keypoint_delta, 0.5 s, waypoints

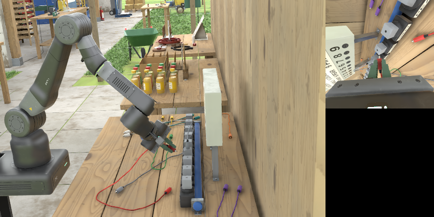R -11 637 1479, 54 70 46, -62 71 -35, 10. Base. Camera 794, -2 31 95, 100 7 0

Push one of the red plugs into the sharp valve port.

R524485512513495485519472521
